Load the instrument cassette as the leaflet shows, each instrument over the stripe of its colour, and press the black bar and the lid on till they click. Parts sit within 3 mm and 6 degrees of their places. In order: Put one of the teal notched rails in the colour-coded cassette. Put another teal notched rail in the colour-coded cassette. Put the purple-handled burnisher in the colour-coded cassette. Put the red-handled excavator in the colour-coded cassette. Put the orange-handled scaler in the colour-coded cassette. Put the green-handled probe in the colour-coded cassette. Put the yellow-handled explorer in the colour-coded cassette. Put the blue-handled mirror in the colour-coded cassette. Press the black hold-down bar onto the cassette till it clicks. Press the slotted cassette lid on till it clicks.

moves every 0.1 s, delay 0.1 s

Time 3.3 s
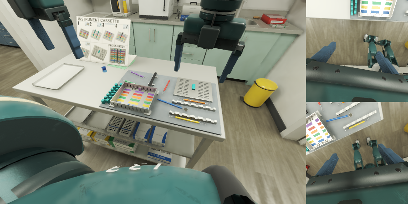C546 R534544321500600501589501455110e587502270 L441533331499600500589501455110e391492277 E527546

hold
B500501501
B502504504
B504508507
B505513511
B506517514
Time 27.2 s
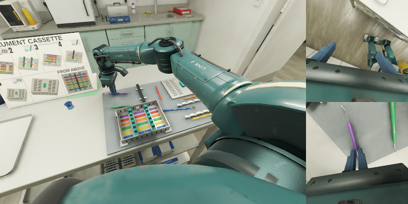C546 R450605373499600501499501400008e515537337 L382533223500600499582501558110e407492153 E465546

R501473499e504481501
R506475493500498499500e512479503
R513480486500496499500e522483507
R522488477500493500500
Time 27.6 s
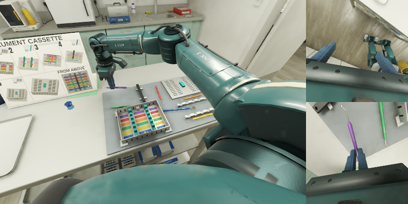C546 R453595370499600501502501400008e521529339 L382533223500600499582501558110e407492153 E465546

R528494470500491500500
R532498466499490499500
R534500463499490499500
R535500463499490499500
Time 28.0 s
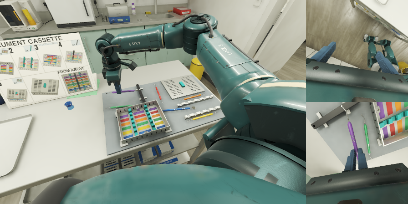C546 R466593356499600502516502401008e539525342 L382533223500600499582501558110e407492153 E465546

R534501463499489499500
R531503467499490499500
R525507472499492500500
R516512482500495500500
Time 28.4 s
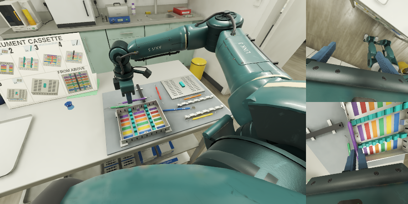C546 R479595341499600501530501405008e553525342 L382533223500600499582501558110e407492153 E465546

R507515492
R502510498
hold
R500500500500499500500
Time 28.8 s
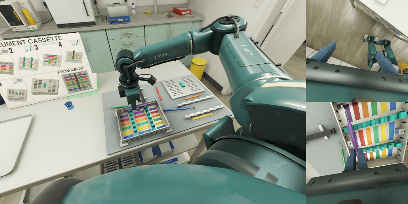C546 R481599339499600501532501405008e554526342 L382533223500600499582501558110e407492153 E465546

hold
hold
R500505501499500500500e498499500
R500511502
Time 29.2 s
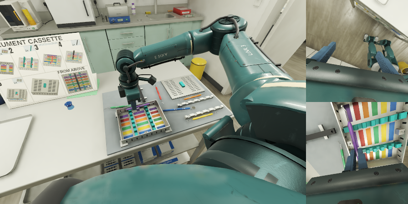C546 R481600340499600500532500405008e554526342 L382533223500600499582501558110e407492153 E465546

R500513501499501500500
R500512500
R500510500500500500500
R500508500
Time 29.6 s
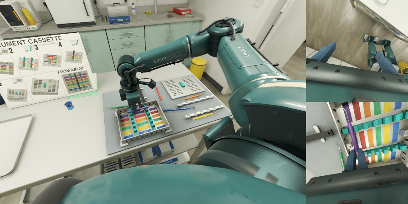C546 R481605340500600500532500405008e553528343 L382533223500600499582501558110e407492153 E465546

R500505500
R500503500500500500510
R500503500500500500505
hold
